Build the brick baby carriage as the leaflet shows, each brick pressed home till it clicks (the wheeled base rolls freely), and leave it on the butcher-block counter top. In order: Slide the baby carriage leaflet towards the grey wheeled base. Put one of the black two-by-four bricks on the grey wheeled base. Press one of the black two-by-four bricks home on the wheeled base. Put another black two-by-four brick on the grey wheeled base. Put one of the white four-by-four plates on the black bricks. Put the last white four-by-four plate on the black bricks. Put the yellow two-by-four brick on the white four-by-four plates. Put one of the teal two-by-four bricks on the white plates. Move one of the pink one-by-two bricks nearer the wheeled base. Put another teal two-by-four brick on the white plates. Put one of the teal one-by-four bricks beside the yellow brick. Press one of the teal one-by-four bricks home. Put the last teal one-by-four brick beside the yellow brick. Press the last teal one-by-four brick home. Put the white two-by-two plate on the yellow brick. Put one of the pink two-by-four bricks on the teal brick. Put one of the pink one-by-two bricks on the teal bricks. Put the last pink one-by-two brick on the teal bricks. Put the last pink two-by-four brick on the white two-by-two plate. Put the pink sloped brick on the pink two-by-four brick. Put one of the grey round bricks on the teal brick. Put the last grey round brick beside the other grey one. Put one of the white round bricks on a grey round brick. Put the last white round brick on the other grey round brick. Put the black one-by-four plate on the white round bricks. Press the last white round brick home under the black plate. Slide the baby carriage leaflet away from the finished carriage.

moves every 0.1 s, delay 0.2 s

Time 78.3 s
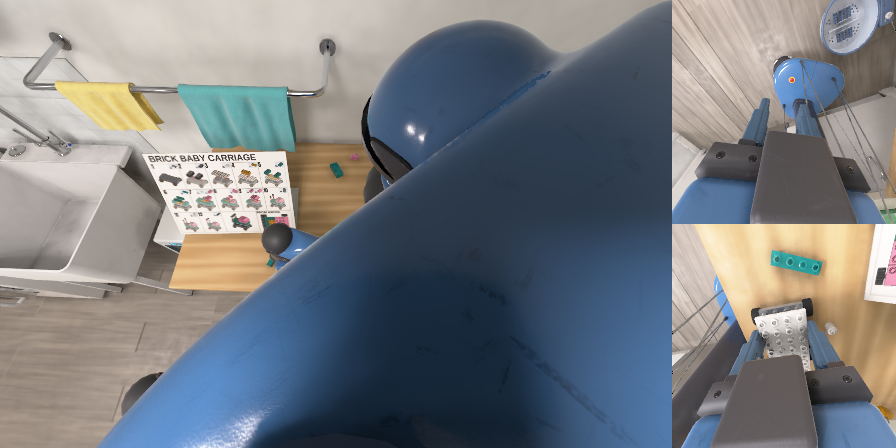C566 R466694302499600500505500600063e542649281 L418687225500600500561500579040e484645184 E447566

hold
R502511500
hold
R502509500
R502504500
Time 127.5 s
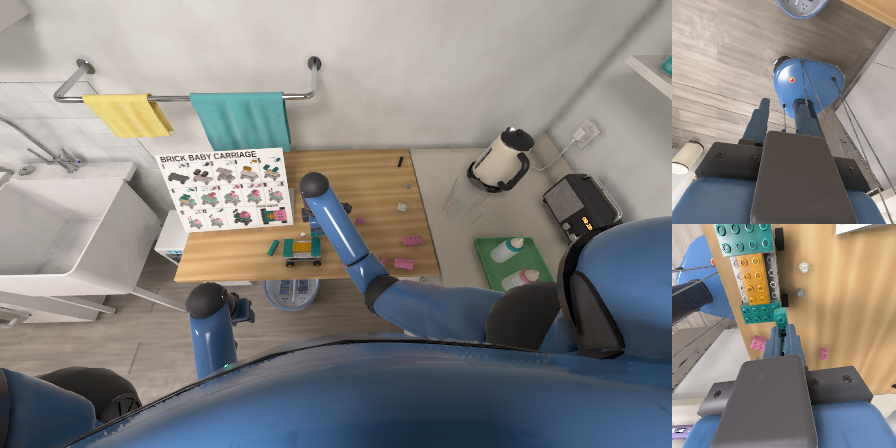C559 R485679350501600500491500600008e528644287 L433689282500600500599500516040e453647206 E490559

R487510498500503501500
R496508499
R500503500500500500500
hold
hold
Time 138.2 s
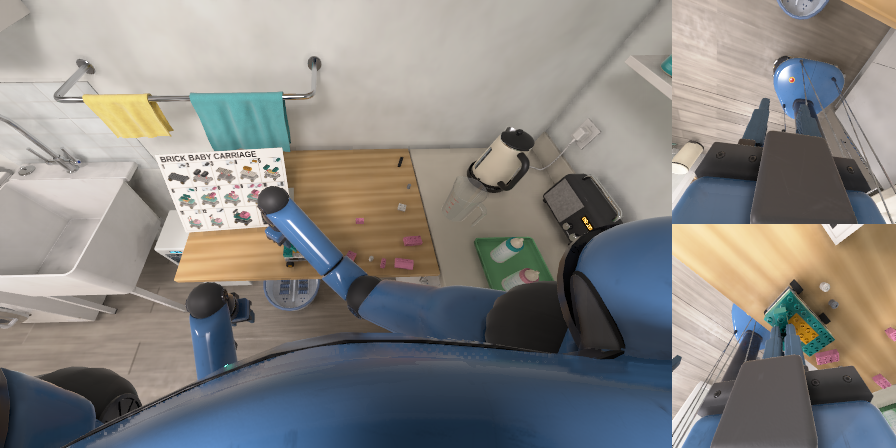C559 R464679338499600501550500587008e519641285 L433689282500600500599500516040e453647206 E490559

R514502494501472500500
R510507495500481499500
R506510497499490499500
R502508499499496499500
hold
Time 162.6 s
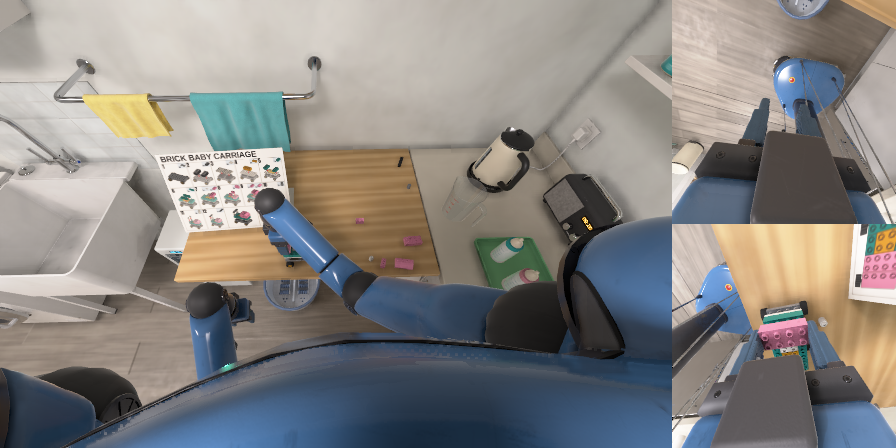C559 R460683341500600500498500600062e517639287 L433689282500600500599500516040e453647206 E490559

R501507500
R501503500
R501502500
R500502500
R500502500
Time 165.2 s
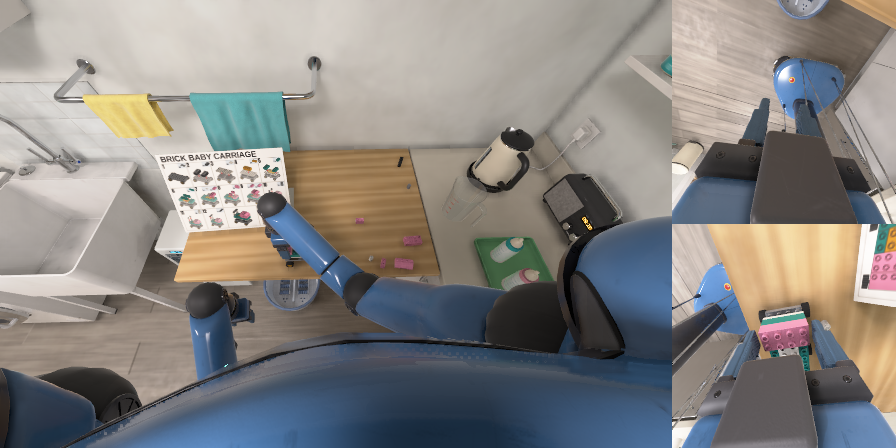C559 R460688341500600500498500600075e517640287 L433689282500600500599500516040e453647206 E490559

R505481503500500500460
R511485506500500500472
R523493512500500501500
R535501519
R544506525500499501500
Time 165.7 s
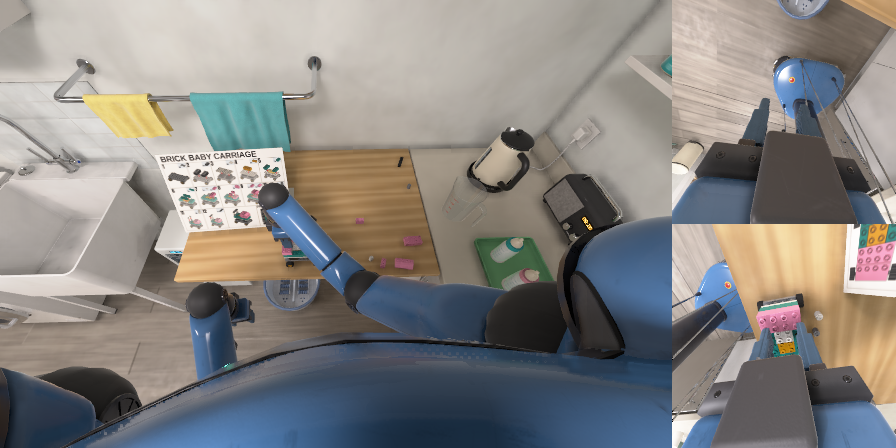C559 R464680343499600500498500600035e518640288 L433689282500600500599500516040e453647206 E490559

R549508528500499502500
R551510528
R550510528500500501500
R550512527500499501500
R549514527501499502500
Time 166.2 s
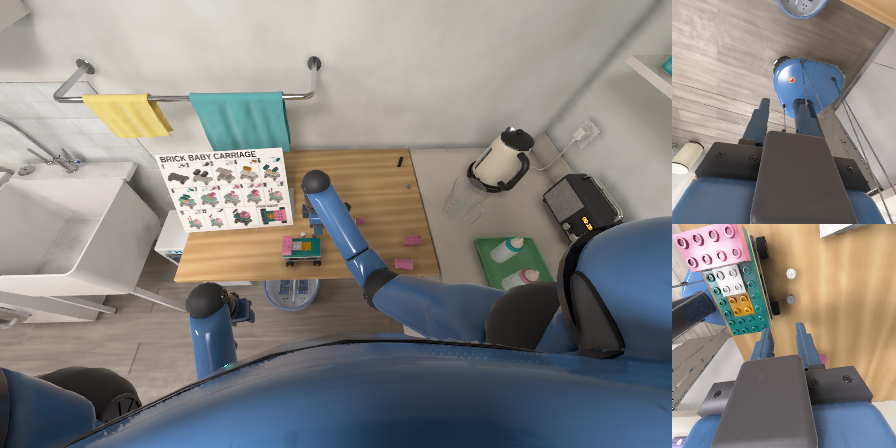C559 R489684357496600499497501600033e529643289 L433689282500600500599500516040e453647206 E490559

R549516527
R548516527500500501500
R543515524500500501500
R536515520500499501500
R524515514
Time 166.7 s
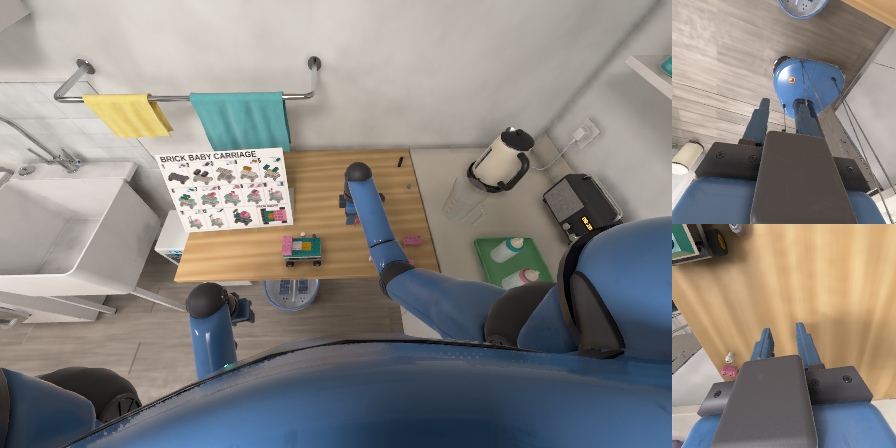C559 R517692371493600499496501600033e540643294 L433689282500600500599500516040e453647206 E490559

R512514507501500500500
R504508502
hold
hold
hold
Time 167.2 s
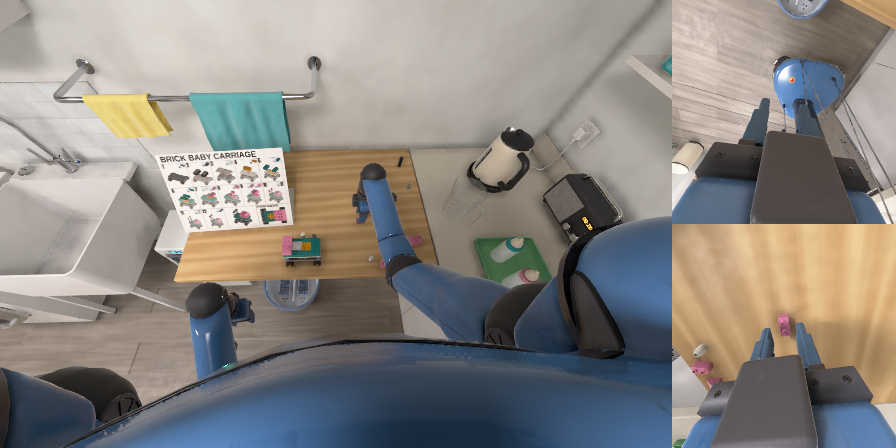C559 R526699376492600499495500600033e544641298 L433689282500600500599500516040e453647206 E490559

hold
R500506500500501500500
R499511500
R499513500
R500513500500500500466
R501509500
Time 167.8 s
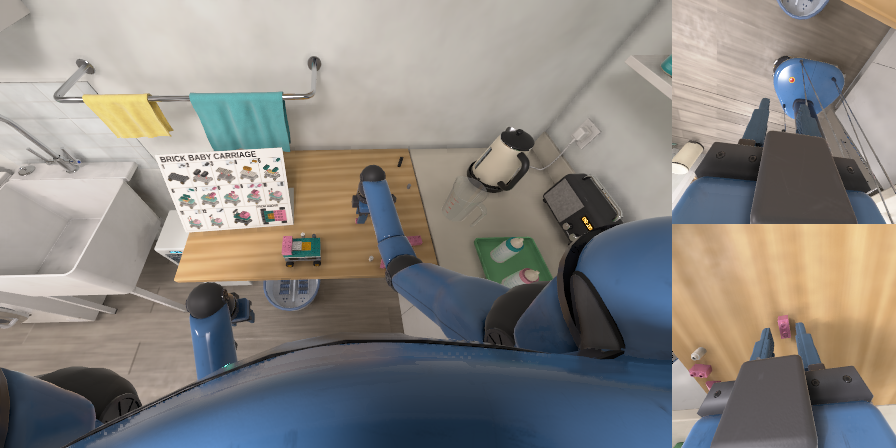C559 R526701376492600499496500600033e544641298 L433689282500600500599500516040e453647206 E490559

R500503500
R500500500
hold
R500500500
hold
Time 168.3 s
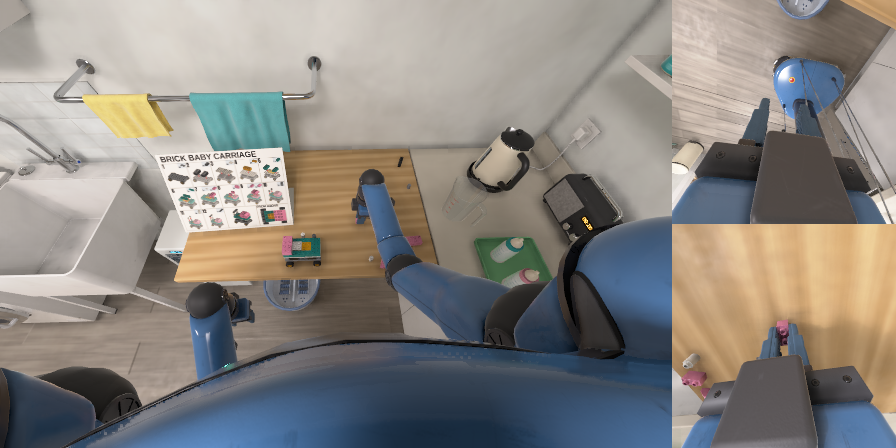C559 R526705377492600499496500600015e544641298 L433689282500600500599500516040e453647206 E490559

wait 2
R500487499
R497474498
R489472491
R478476483
R466477474500501500500
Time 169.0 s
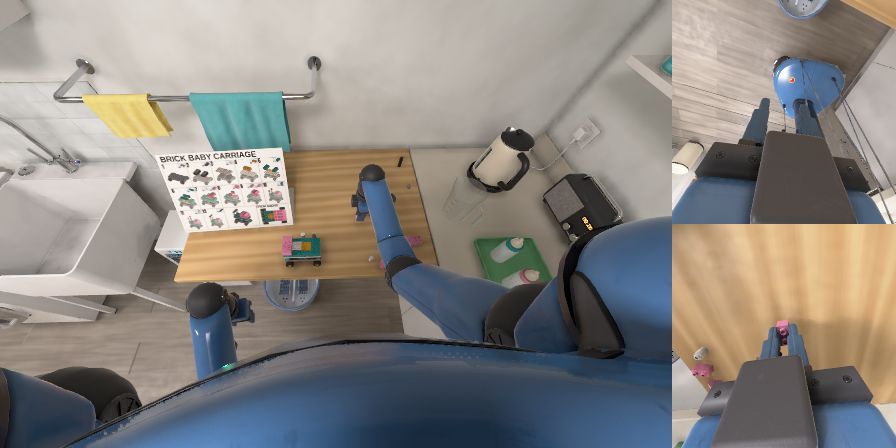C559 R524698376492600500496500600014e544641297 L433689282500600500599500516040e453647206 E490559

R458477468
R454478465
R453479465
R452481464
R451484463499501500500
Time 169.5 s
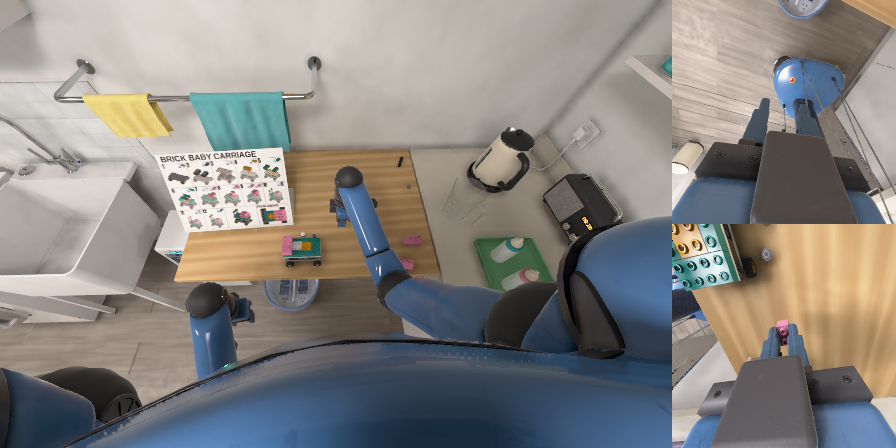C559 R504685360492600501497499600014e538645289 L433689282500600500599500516040e453647206 E490559

R451486464
R452488464
R458491468499500501500
R466495474
R477502484
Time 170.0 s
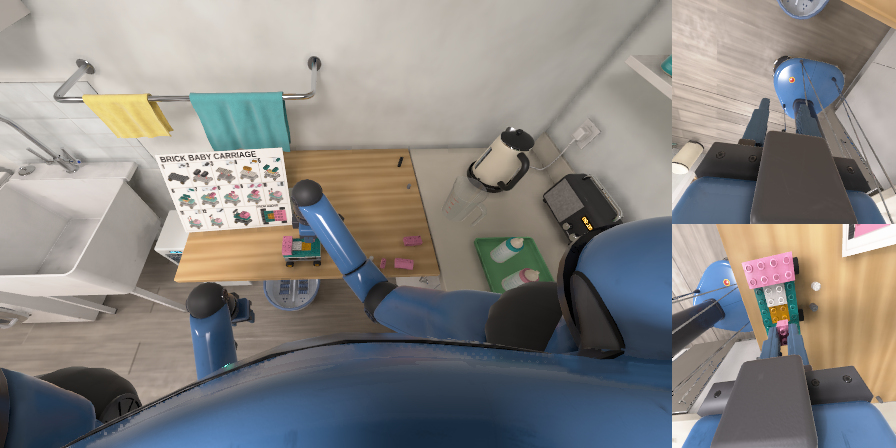C559 R477677341493600500498499600014e529645283 L433689282500600500599500516040e453647206 E490559

R488509492
R496507497
hold
R500500500
hold
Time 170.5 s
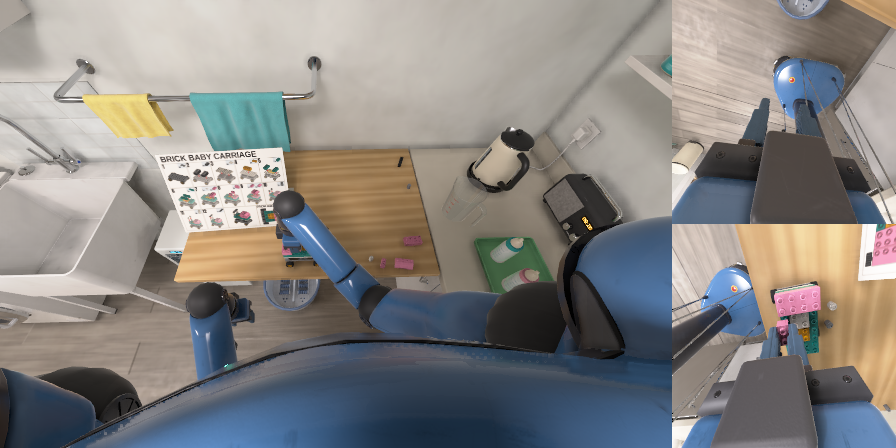C559 R468679335492600500498500600014e526645280 L433689282500600500599500516040e453647206 E490559

hold
hold
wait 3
R500506500500501500500
R499512500
R499513500
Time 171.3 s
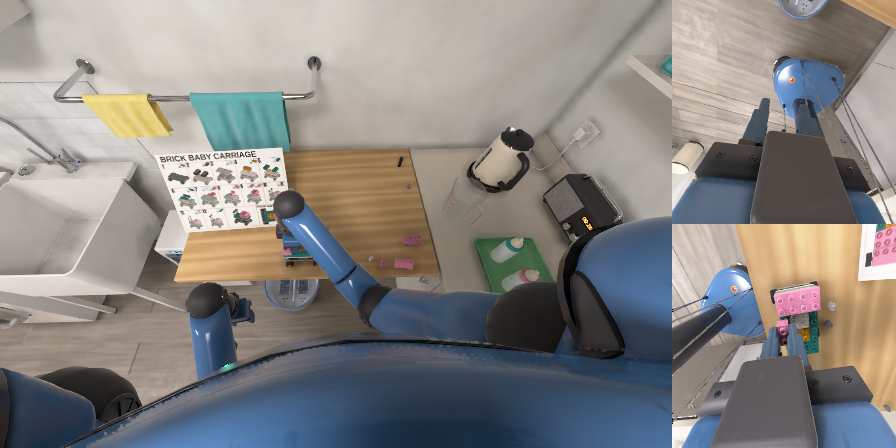C559 R468679335492600500498500600014e526645280 L433689282500600500599500516040e453647206 E490559

R499510501
R500507501
R500504501
hold
R499501500
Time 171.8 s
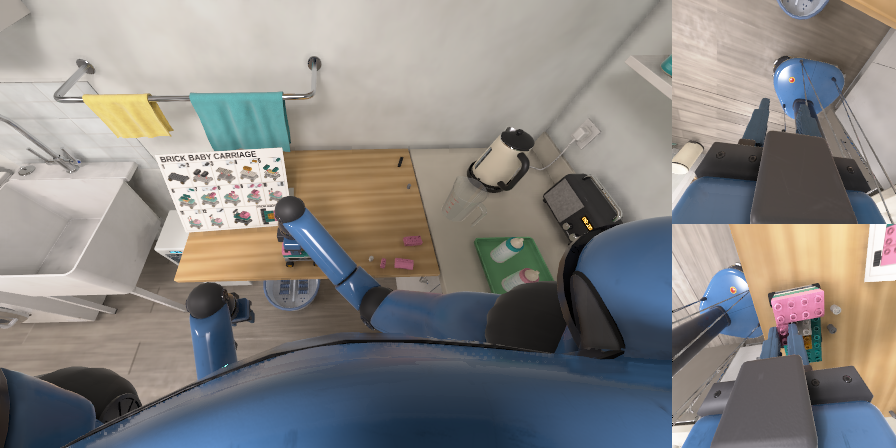C559 R468685335492600500498500600014e527646280 L433689282500600500599500516040e453647206 E490559

R500502500
R500502500
R500504500
R500506500
R500507500
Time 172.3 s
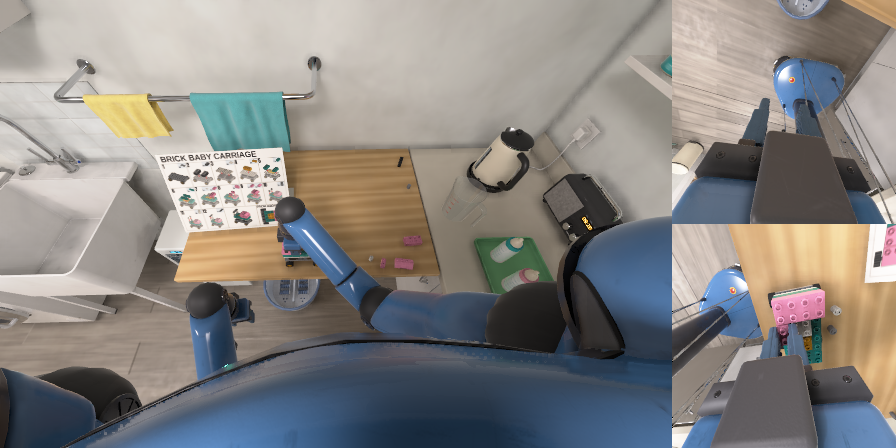C559 R468686335492600500498500600014e526646280 L433689282500600500599500516040e453647206 E490559

R501508500
R501508500
hold
hold
R501504500
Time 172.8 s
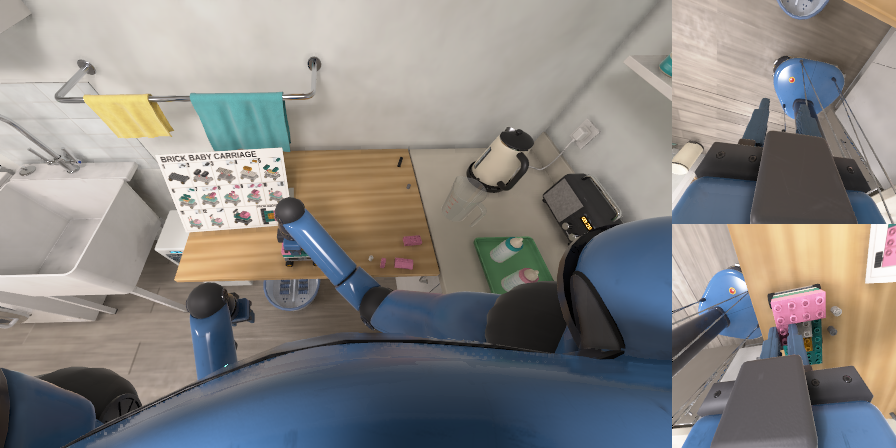C559 R467686336492600500498500600014e526646280 L433689282500600500599500516040e453647207 E490559

R501501500500500500514
R501500500500500500510
hold
hold
hold
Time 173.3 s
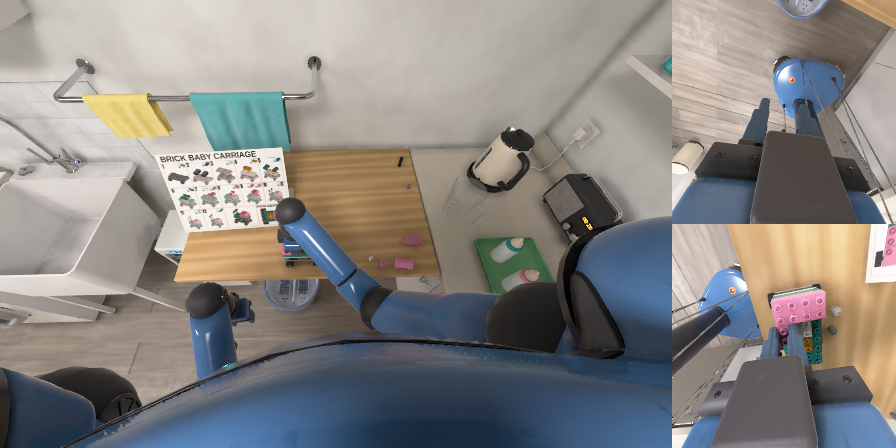C559 R468686335492600500498500600018e527646279 L433689282500600500599500516040e453647206 E490559

hold
R500499500
R500493500
R500486501500501500509
R504484504500504500500
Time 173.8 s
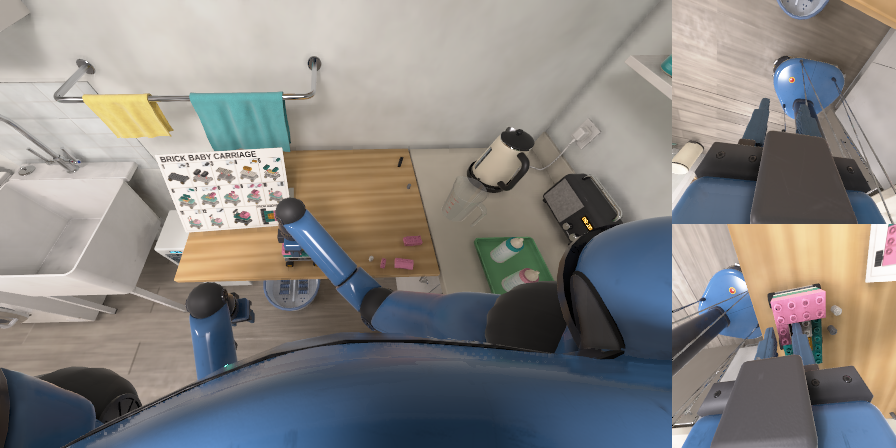C559 R468686335492600500498500600024e527646279 L433689282500600500599500516040e453647206 E490559

R509487508500509499500
R518494514499518499500
R527501520499527499500
R537506522499533498500
R543508520500537498500
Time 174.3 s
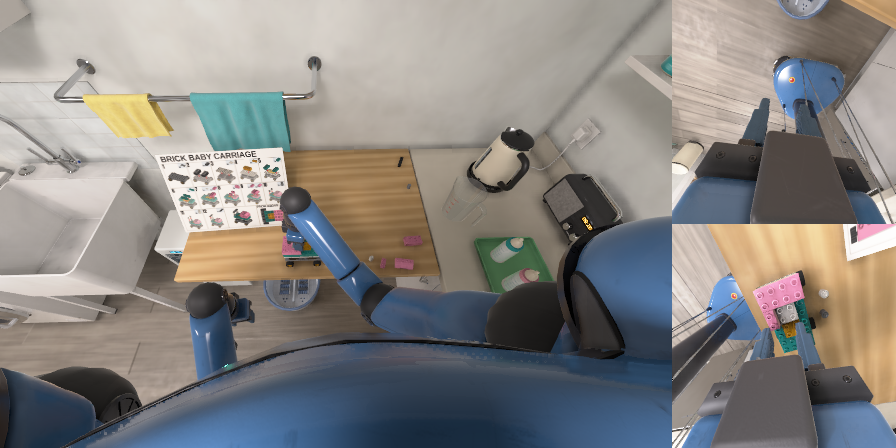C559 R474680340493600501520500598033e527645282 L433689282500600500599500516040e453647206 E490559

R546509514500539498500
R549510507499539499500
R552511501499538499500
R554513495499538498500
R556514489499538499500
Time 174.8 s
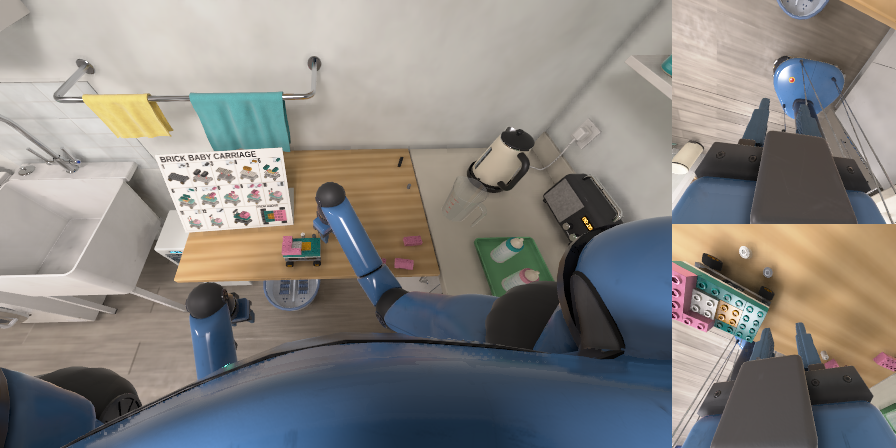C559 R499685347497600503580501560033e537648279 L433689282500600500599500516040e453647206 E490559

R556513485499536499500
R555513480498534499500
R553513477498532500500
R546512478499527500500
R537511481499521499500
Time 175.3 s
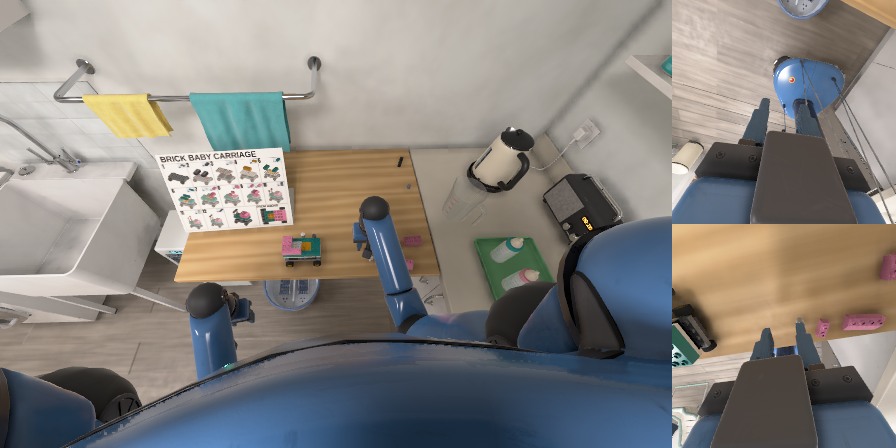C559 R530692339499600501600501495033e548652265 L433689282500600500599500516040e453647206 E490559

R525512487499513499500
R513513493500507499500
R505509497
hold
hold
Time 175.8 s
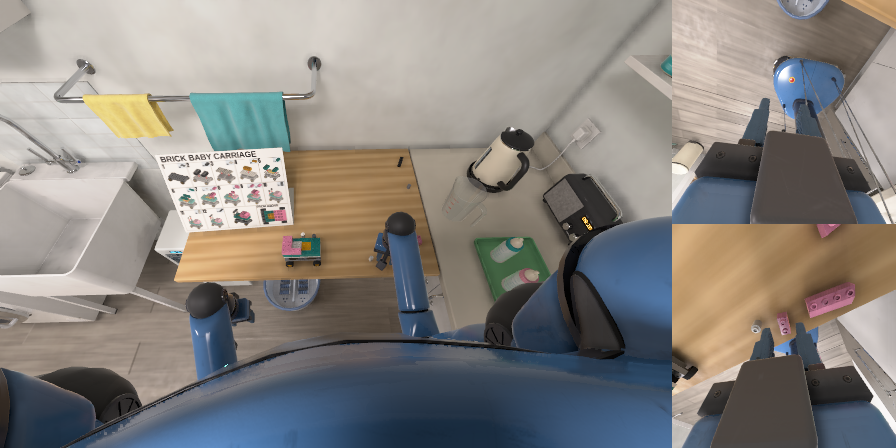C559 R545699331500600500594500466033e551653253 L433689282500600500599500516040e453647206 E490559

hold
hold
R499503500500497500500
R498508500500494500500
R499513500
R500515500500499500466
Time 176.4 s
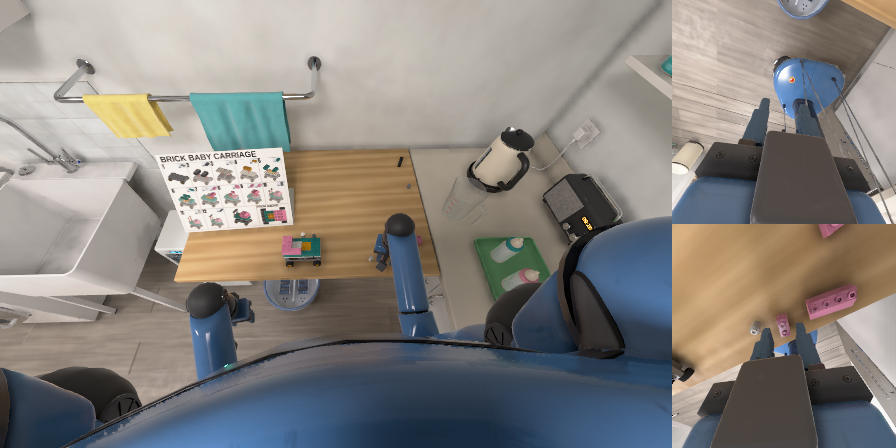C559 R544700331500600500595500469033e551653253 L433689282500600500599500516040e453647206 E490559

R500511500
hold
hold
R500500499
hold
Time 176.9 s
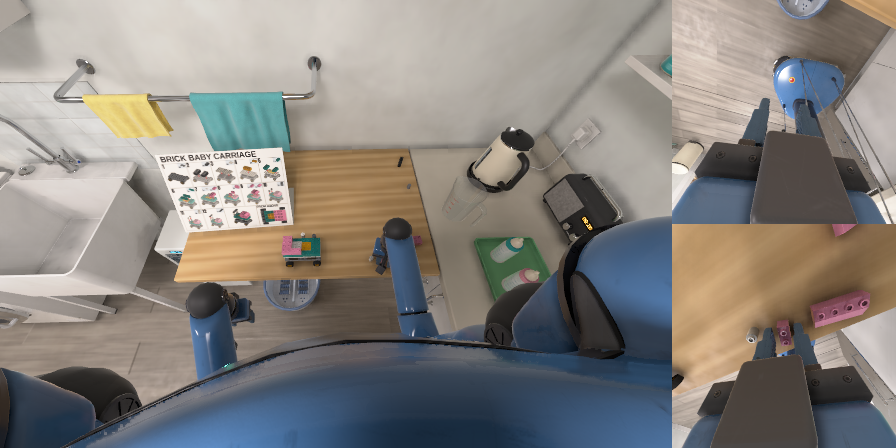C559 R544705331500600500596500471021e551653252 L433689282500600500599500516040e453647206 E490559

hold
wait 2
R499486501500499500500
R497473502500497500500
R489473507500491500500
R478478513500482500500
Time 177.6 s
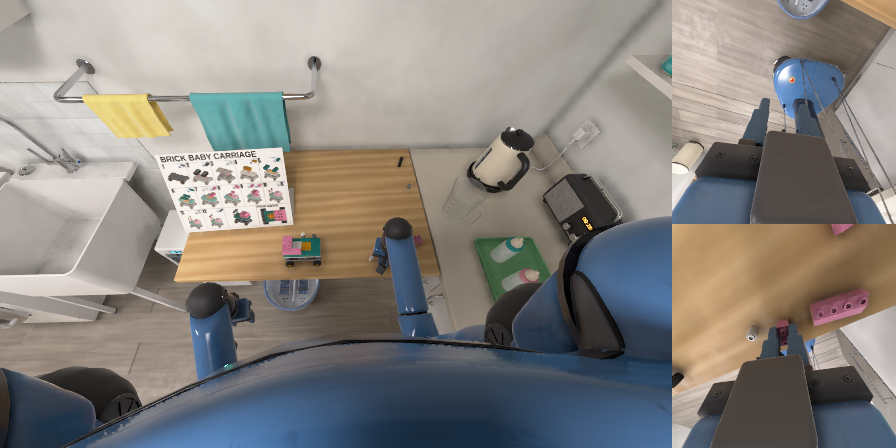C559 R544701331500600500596500473014e551653253 L433689282500600500599500516040e453647206 E490559

R464480520499472500500
R453480524499465500500
R447481523500461501500
R445482519501460501500
R448484514502462501500
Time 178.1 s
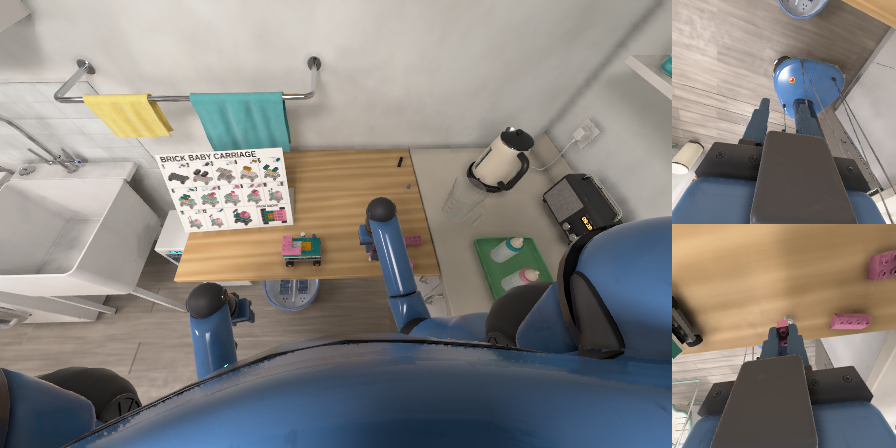C559 R529690340501600500599499513014e548652266 L433689282500600500599500516040e453647206 E490559

R451486510502465501500
R451487507501466501500
R449487505500465501500
R444488503500462500500
R442489500499462499500
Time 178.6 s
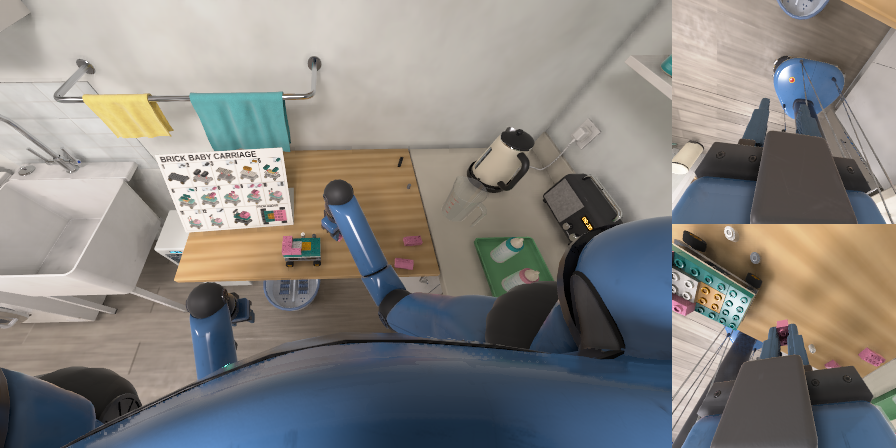C559 R497681348499600502560499580014e534647283 L433689282500600500599500516040e453647206 E490559

R448491497499467499500
R458494496499473500500
R474502497500482501500
R488508498500491501500
R496507499
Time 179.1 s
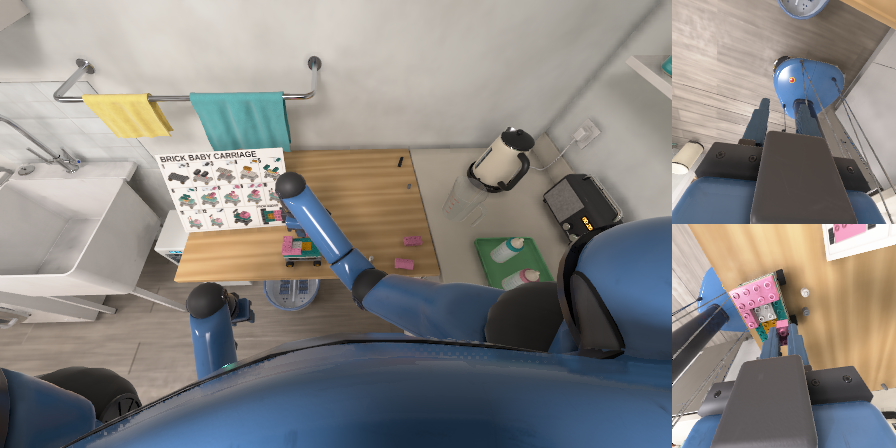C559 R472676348501600500506500600014e521640289 L433689282500600500599500516040e453647206 E490559

hold
R501500501500500500500
hold
hold
hold
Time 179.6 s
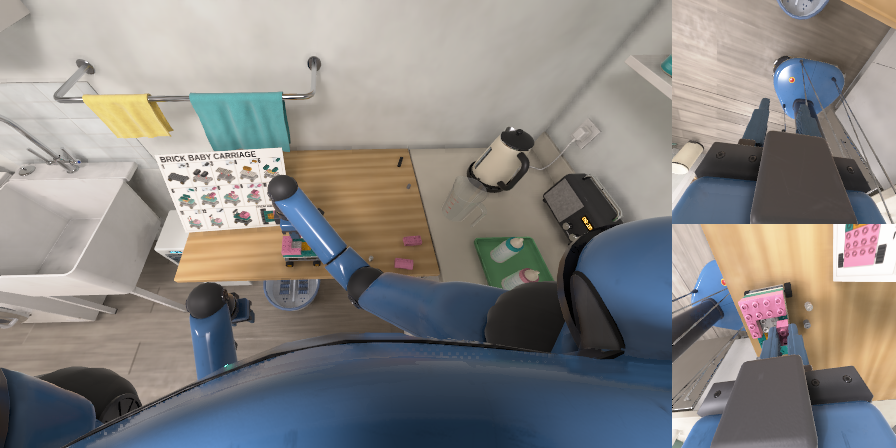C559 R468679347500600500498500600014e519639290 L433689282500600500599500516040e453647206 E490559

R500499499
hold
hold
hold
R500506500
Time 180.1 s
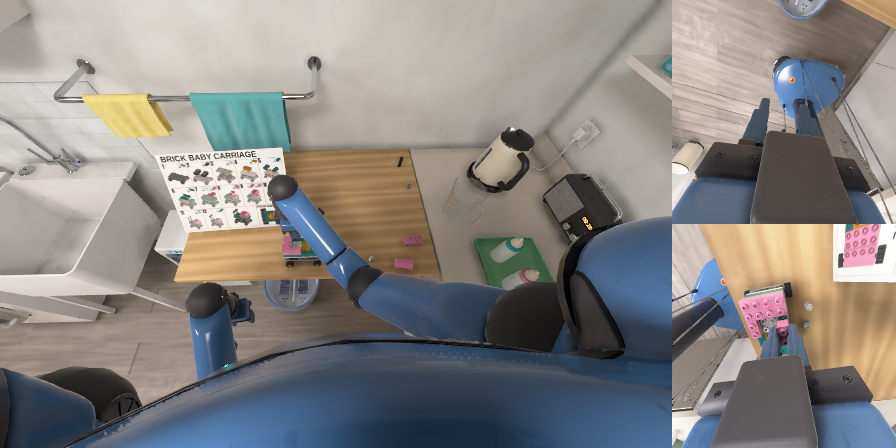C559 R468679347500600500498500600014e519639290 L433689282500600500599500516040e453647206 E490559

R500511500
R499512499
R499511499
R499507499
R500504499
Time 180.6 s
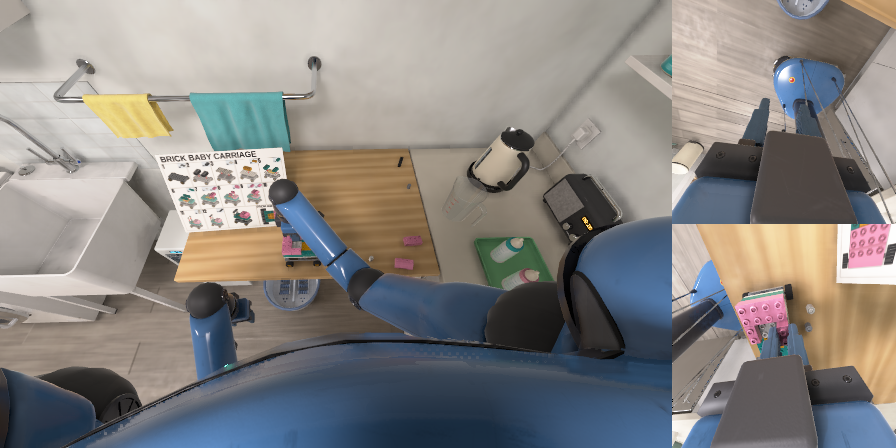C559 R468683347500600500498500600014e520640289 L433689282500600500599500516040e453647206 E490559

R500502499
R500502500
R500502500
R500502499
R500503499
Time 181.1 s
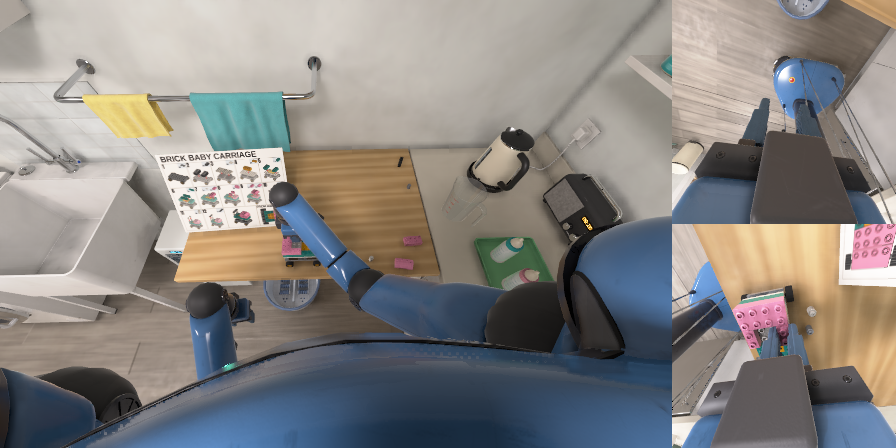C559 R468685347500600500498500600014e520640289 L433689282500600500599500516040e453647206 E490559

R500505499
R501507499
R501507499
R501507499
hold
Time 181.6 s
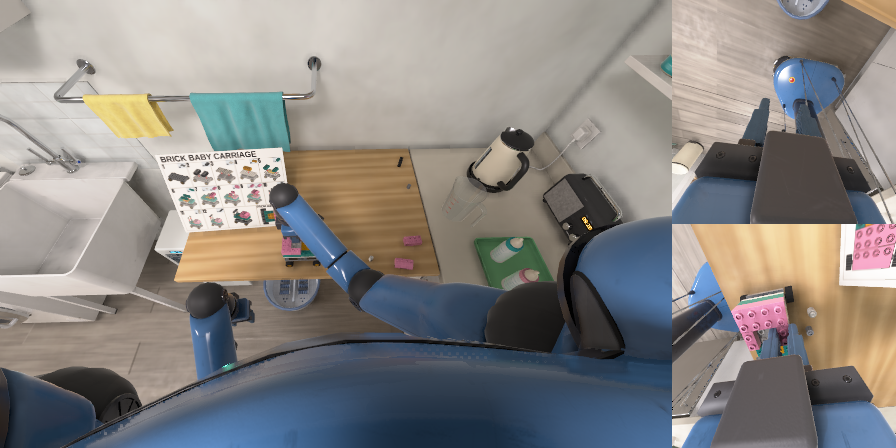C559 R467686347500600500498500600014e520640289 L433689282500600500599500516040e453647206 E490559

hold
R501504499
R501501499499500500514
R501500499499500500510
hold
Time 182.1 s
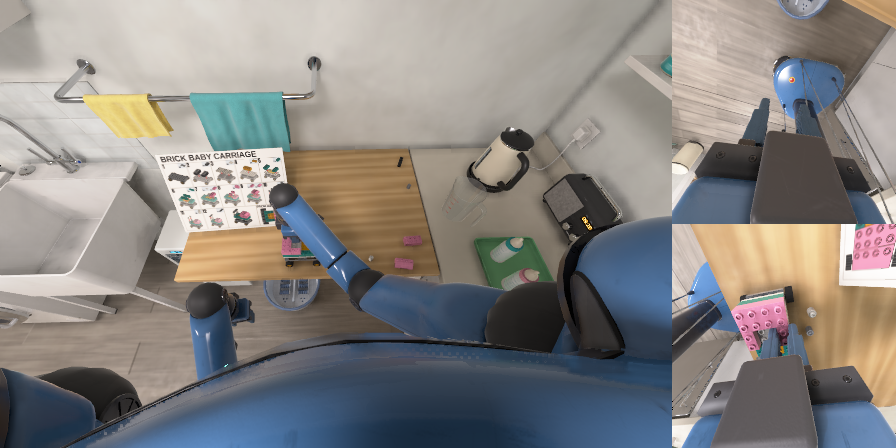C559 R467686347500600500498500600014e520640288 L433689282500600500599500516040e453647206 E490559

R500500500
hold
hold
R500498500
R500492500
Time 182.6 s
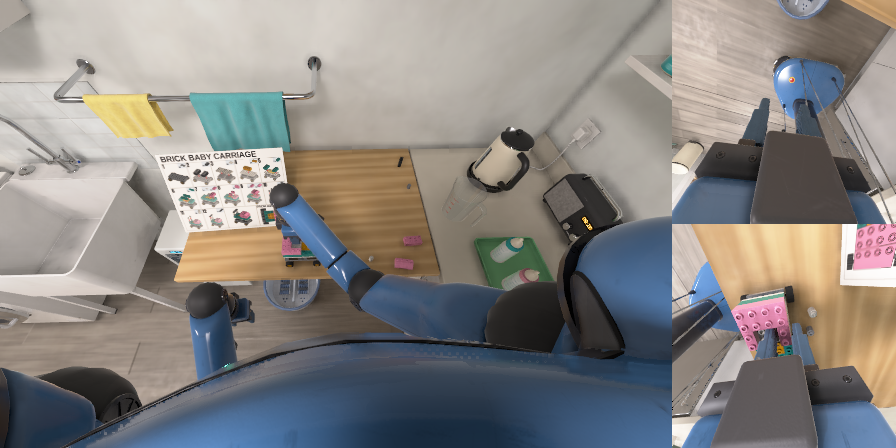C559 R468686347500600500498500600024e520640289 L433689282500600500599500516040e453647206 E490559

R501486500500500500525
R507485500
R515487501
R529494502
R543501503500499501500
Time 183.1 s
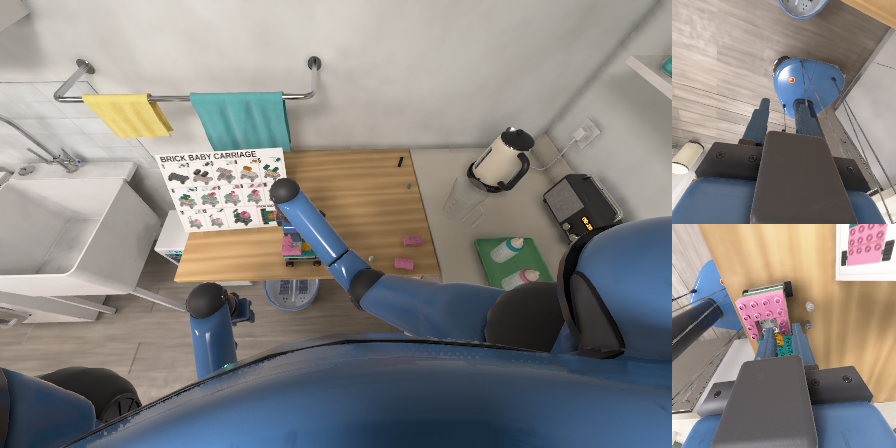C559 R470681347500600500498500600024e521640289 L433689282500600500599500516040e453647206 E490559

R553506504
R558507504500499501500
R560507504500499501500
R560507504500499501500
R560508505
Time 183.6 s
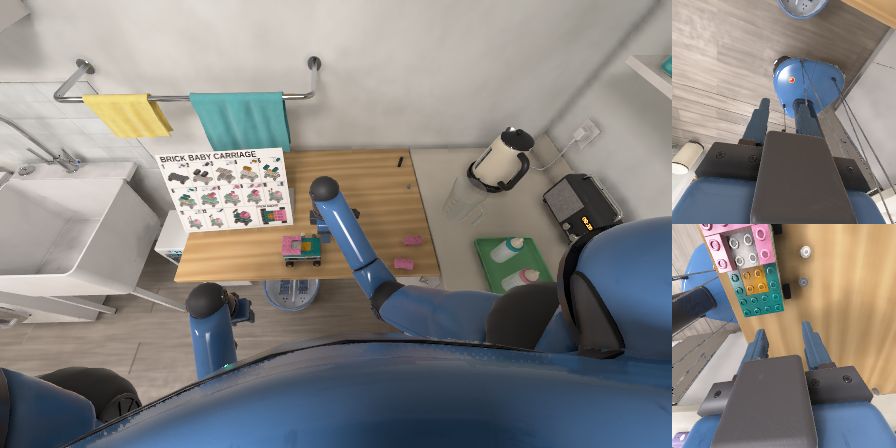C559 R496682349497600500496500600049e533646283 L433689282500600500599500516040e453647206 E490559

R559509505500499501500
R559509505
R560510505500499500500
R560511504500499501500
R559511505
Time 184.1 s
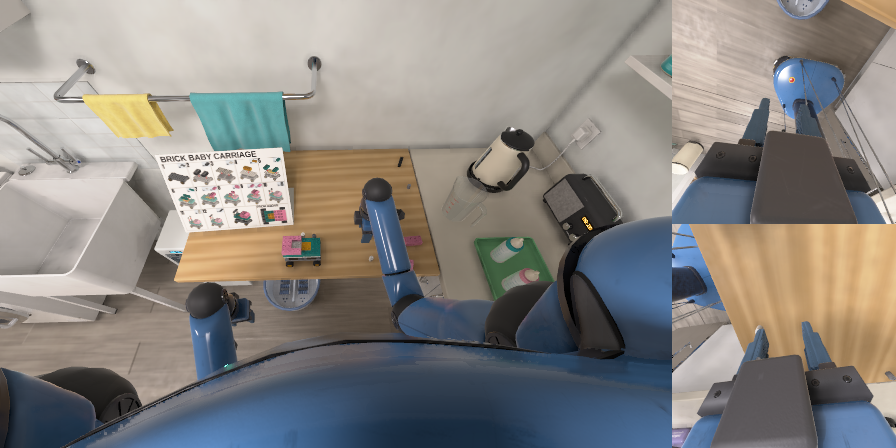C559 R530687351495600500495500600049e546650276 L433689282500600500599500516040e453647206 E490559

R559512505500499500500
R559512505500499500500
R553511505
R544511504500500500500
R529512503
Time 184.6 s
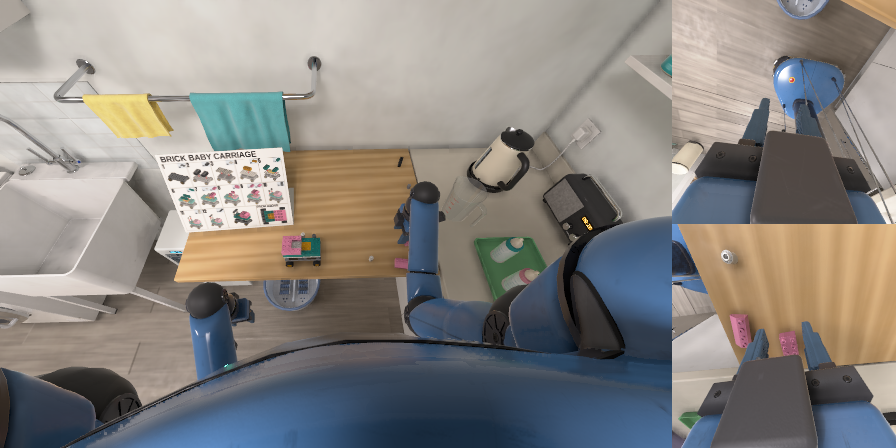C559 R562693353492600499493500600049e554650275 L433689282500600500599500516040e453647206 E490559

R516513502
R506509501
hold
hold
R500499500
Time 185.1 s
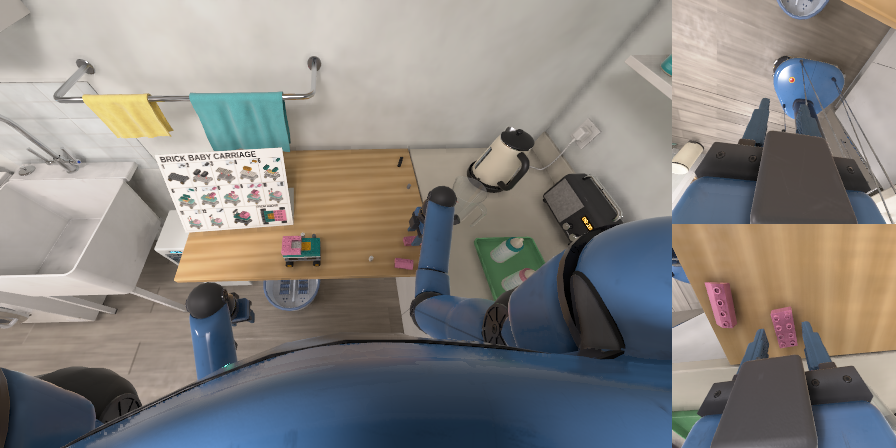C559 R573699353492600499493500600049e557650277 L433689282500600500599500516040e453647206 E490559

hold
hold
R502503500500499500500
R504507500500498500500
R503509500
R501509500
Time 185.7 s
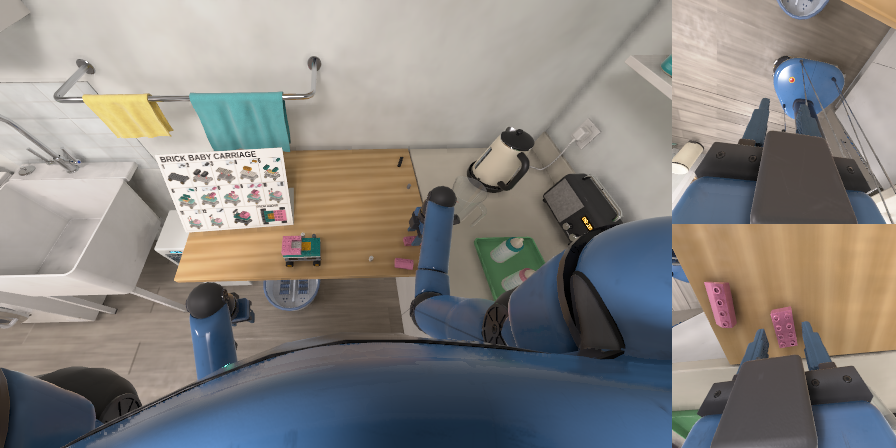C559 R574699353492600499492500600049e558650277 L433689282500600500599500516040e453647206 E490559

R501511500
R500513500500500500460
R500509500500500500460
R500504500500500500460
hold
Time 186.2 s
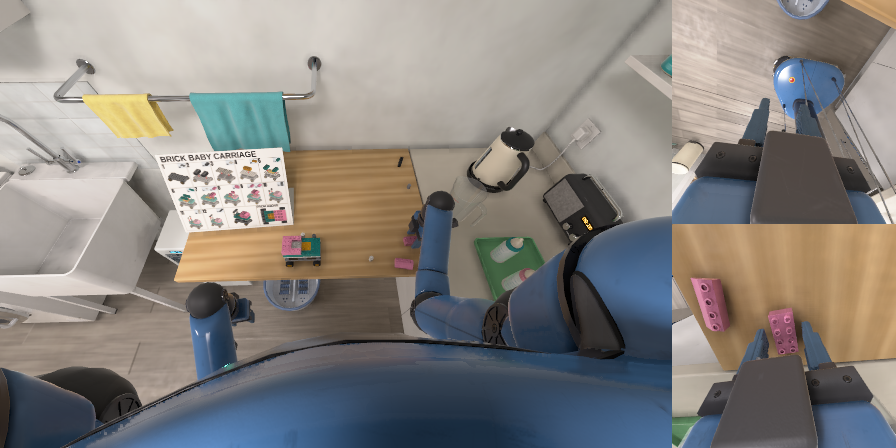C559 R575705353492600499491500600049e558650277 L433689282500600500599500516040e453647206 E490559

R500500500500500500460
R500499500500500500469
hold
hold
hold
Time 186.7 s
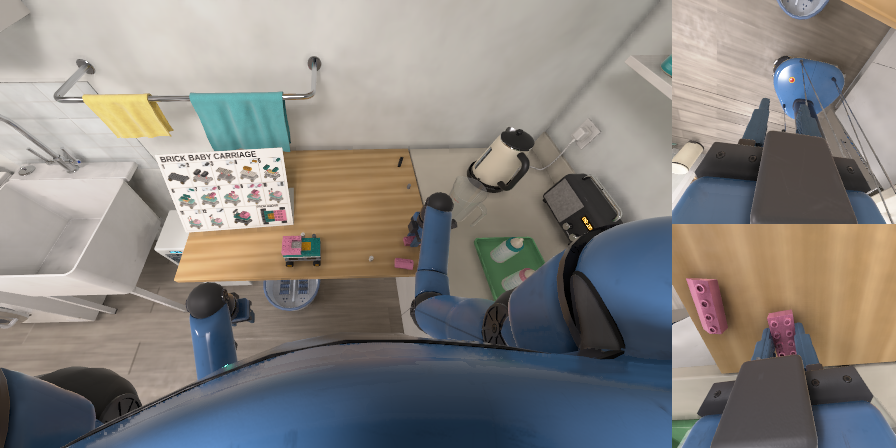C559 R575706353492600499491501600030e558650277 L433689282500600500599500516040e453647206 E490559

R499487500
R497475500501501500500
R488475498500506500500
R476480496499512500500
R461484496500518500500
R450486496500524501500
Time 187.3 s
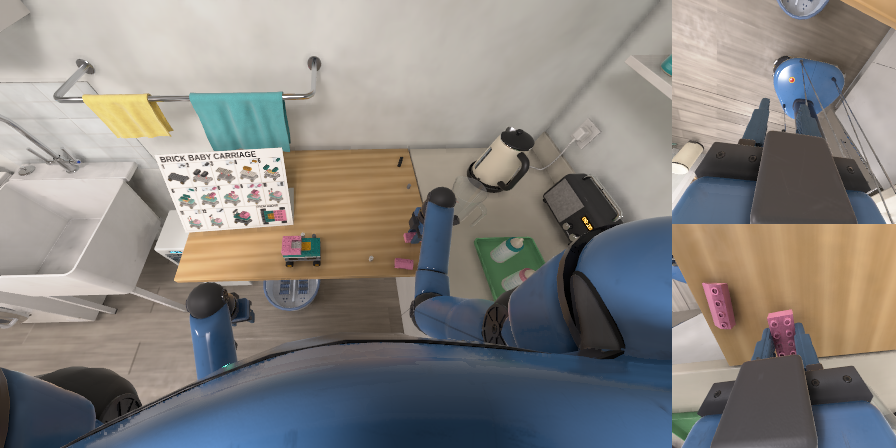C559 R572698353492600500496500600030e557650276 L433689282500600500599500516040e453647206 E490559

R444486497500526501500
R441486497500526501500
R440486498500526501500
R440487498500526501500
R440488498500525501500
